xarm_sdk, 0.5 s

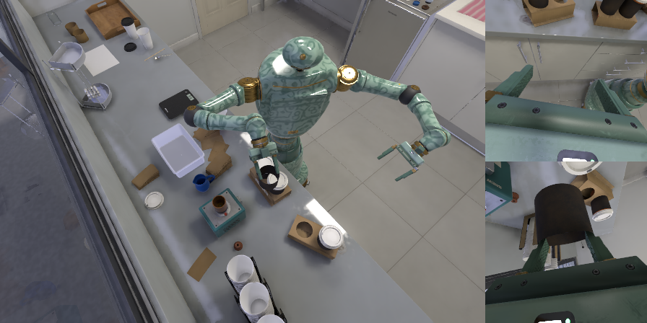R 519 -212 278, 75 17 -64, -22 98 0, 65. L 521 334 189, 22 -74 -64, -96 -28 0, 110. Base. Camera 970 -324 1199, -49 1 -87, 11 99 -5
right.set_servo_cartesian([519.4, -211.9, 278.2, -179.8, 50.0, -167.0])
right.set_gripper_position(500)
left.set_servo_cartesian([520.6, 334.1, 188.6, -179.8, -50.2, -73.9])
left.set_gripper_position(850)
base.move(0.0, 0.0, 0.0)

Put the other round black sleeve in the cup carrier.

right.set_servo_cartesian([578.5, -81.0, 217.0, -180.2, 50.1, -154.7])
right.set_gripper_position(508)
left.set_servo_cartesian([520.2, 334.1, 189.0, -179.8, -50.2, -73.9])
base.move(0.2, 0.0, 0.0)
